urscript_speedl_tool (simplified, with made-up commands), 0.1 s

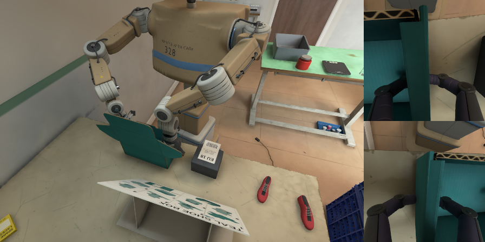R -268 704 575, 17 99 -3, 92 -17 -36, 19, tips 0 -21 131, 0 15 129. L -66 720 489, 2 100 4, 92 0 -38, 4, tips 0 10 130, 0 -11 129. Base. Camera 735, -2 70 71, 100 3 0

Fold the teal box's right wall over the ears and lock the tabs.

right: speedl(in_tool([-0.001, -0.002, 0.009, 0.06, 0.01, 0.02]), a=5)
right: rq_move(249)
right: set_thumb([0.000, 0.000, 0.000])
right: set_index([0.000, 0.000, 0.000])
left: speedl(in_tool([0.000, 0.000, 0.000, 0.00, 0.00, 0.00]), a=5)
left: rq_move(255)
left: set_thumb([0.000, 0.000, 0.000])
left: set_index([0.000, 0.000, 0.000])
set_base([0.000, 0.000, 0.00])
